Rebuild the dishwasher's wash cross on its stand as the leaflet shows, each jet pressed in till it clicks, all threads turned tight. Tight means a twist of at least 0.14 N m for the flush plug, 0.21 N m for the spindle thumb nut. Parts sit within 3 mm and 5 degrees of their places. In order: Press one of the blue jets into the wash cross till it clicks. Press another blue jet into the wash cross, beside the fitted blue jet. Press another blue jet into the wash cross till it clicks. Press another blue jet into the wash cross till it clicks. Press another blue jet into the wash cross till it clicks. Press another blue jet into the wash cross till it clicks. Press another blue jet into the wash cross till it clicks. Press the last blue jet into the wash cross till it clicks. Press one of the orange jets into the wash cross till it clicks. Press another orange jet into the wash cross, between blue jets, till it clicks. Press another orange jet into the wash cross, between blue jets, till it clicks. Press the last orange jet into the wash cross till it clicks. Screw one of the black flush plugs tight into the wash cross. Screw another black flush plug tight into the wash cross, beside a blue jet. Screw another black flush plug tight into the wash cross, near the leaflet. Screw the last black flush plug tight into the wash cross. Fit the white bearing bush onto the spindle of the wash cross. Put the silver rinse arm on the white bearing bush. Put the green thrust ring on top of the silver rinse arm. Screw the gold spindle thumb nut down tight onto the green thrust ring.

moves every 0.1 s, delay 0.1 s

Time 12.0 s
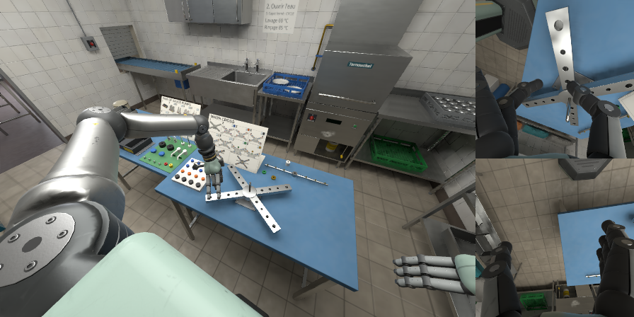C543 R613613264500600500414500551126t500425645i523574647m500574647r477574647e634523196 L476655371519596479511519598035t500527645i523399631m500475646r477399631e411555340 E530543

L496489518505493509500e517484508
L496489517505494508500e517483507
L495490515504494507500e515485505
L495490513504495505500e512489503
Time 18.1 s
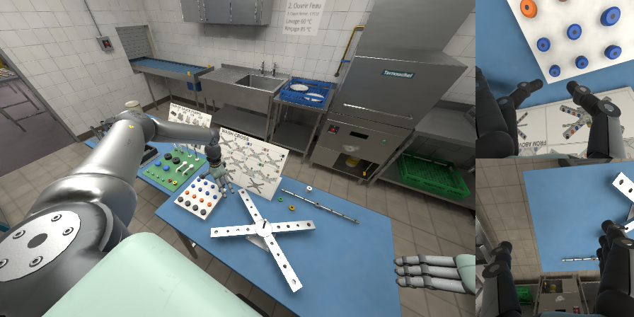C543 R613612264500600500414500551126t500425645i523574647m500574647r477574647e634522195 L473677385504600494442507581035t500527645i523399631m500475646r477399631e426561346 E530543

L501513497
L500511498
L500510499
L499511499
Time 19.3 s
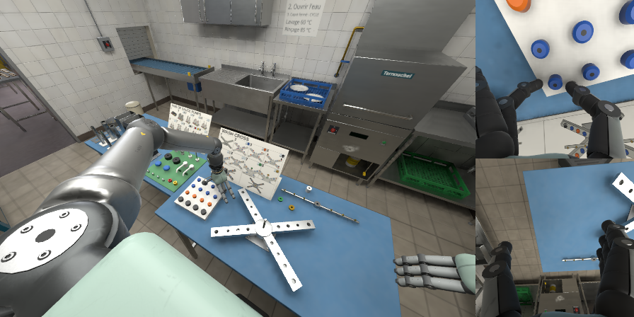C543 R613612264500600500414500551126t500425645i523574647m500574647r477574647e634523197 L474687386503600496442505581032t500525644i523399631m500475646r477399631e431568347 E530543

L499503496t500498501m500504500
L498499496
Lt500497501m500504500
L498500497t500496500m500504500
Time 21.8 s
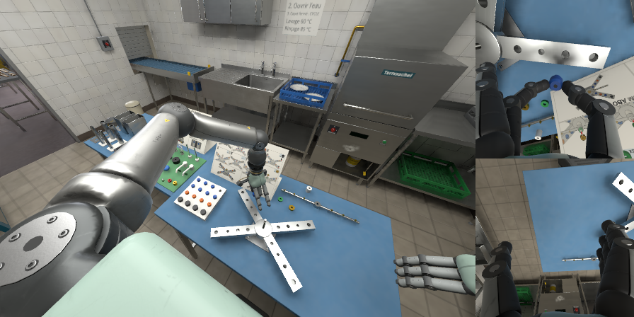C543 R612612263500600500414500551126t500425645i523574647m500574647r477574647e634522195 L522665361502600494459507591017t500519644i523413641m500485646r477413641e455557350 E530543

L543499456500506499500
L543499456500506500500
L542499457500506500500e544502488
L540499459500506500500
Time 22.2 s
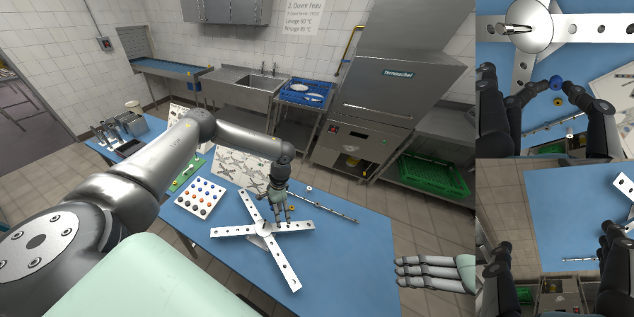C543 R612612263500600500414500551126t500425645i523574647m500574647r477574647e633522195 L541665342502600493467507594017t500519644i523413641m500485646r477413641e471560347 E530543

L532499467500505500500
L523499475
L511499487500501499500
hold
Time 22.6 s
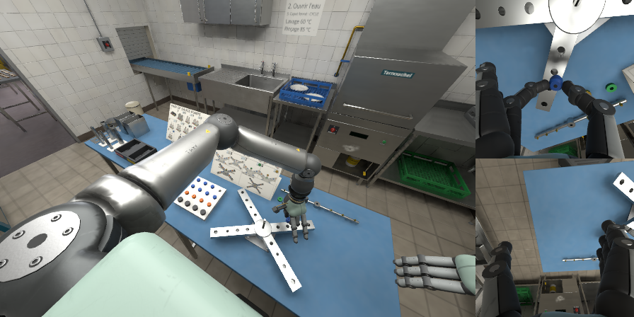C543 R612613264500600500414500551126t500425645i523574647m500574647r477574647e633523196 L554665329502600493473507596017t500519644i523413641m500485646r477413641e486561342 E530543

hold
hold
hold
hold
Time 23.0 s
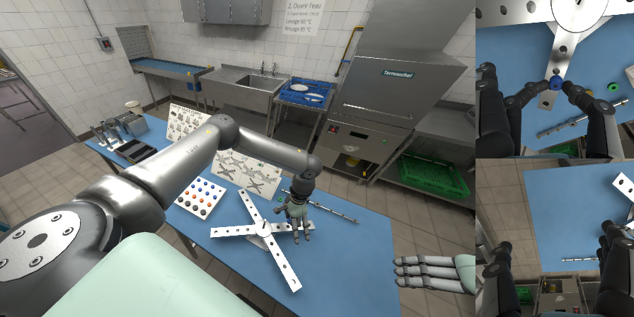C543 R612612264500600500414500551126t500425645i523574647m500574647r477574647e633522196 L555665329502600493473507596017t500519644i523413641m500485646r477413641e487561341 E530543

L501507499
L502514499
L501515499
L500513499
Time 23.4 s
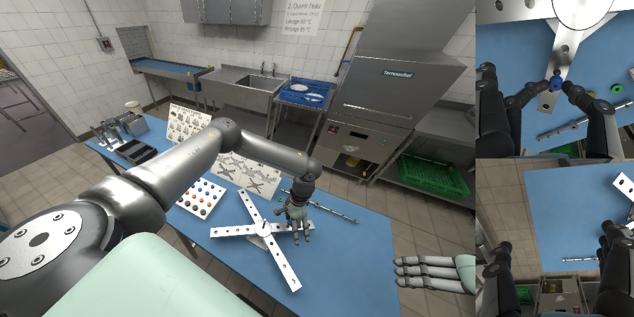C543 R612613264500600500414500551126t500425645i523574647m500574647r477574647e633523196 L556669329502600493473507596017t500519644i523413641m500485646r477413641e488563341 E530543

L499511500500500500500
L498509500
L498508499
L499507499
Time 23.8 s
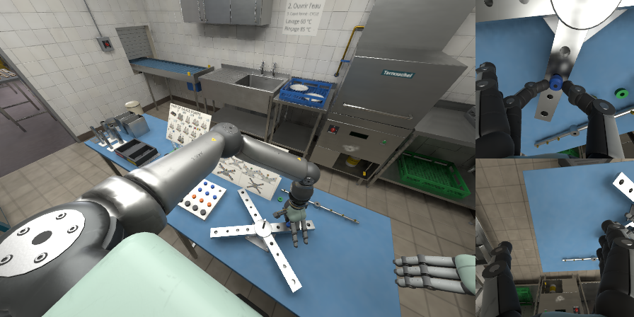C543 R612613264500600500414500551126t500425645i523574647m500574647r477574647e633523196 L556674329502600493473507596017t500519644i523413641m500485646r477413641e489567340 E530543

L498505500
L498503500
hold
L498502499
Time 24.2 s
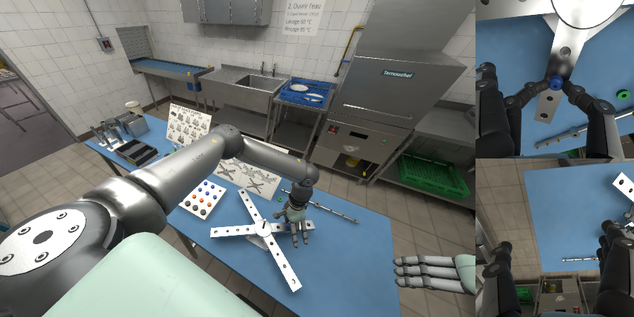C543 R612613264500600500414500551126t500425645i523574647m500574647r477574647e633523196 L556675329502600493473507596016t500519644i523413641m500485646r477413641e490568339 E530543

Lt500488496i500499499m500517493r500499499
L497503500497500499500t500479491i500498498m500529485r500498498
L497505500495500499500t500472486i500499499m500539476r500499499
L496507500496500499500i500503502m500539475r500503501
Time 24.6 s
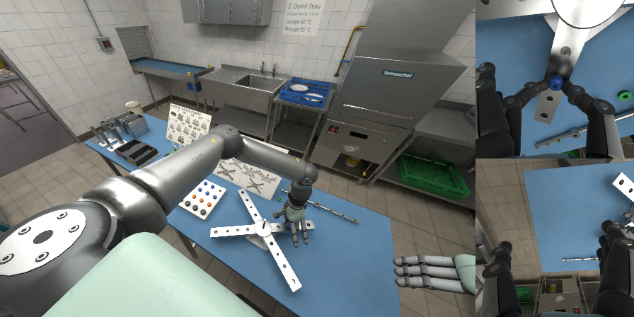C543 R612613264500600500414500551126t500425645i523574647m500574647r477574647e633523196 L556675329503600491473510596015t500518644i523412640m500485646r477412640e489568340 E530543

L497509499i500506503m500540475r500506503
L497510498i500505503r500506503
L497511498r500506503
L497511498i500503501r500505502
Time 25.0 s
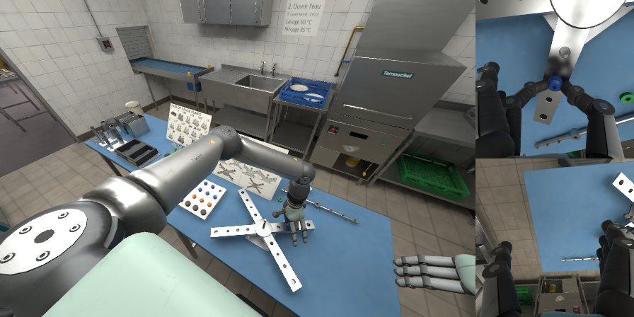C543 R613613264500600500414500551126t500425645i523574647m500574647r477574647e634523196 L556677330504599489473512596014t500516643i523417643m500484645r477418643e489570340 E530543

hold
hold
L496504496t500475488i500503501
L496500495
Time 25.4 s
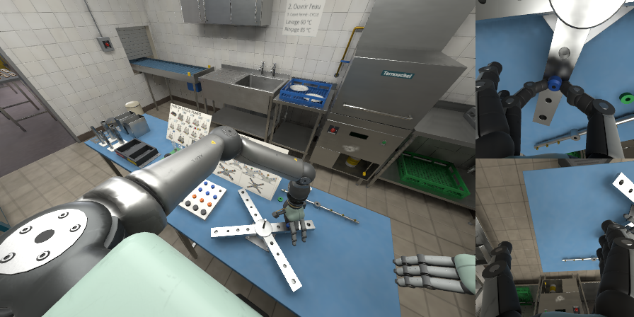C543 R613613264500600500414500551126t500425645i523574647m500574647r477574647e634523196 L556677330504599489473512596014t500516643i523420644m500484646r477422645e489570340 E530543

L496499496
hold
L497504496
L497508497
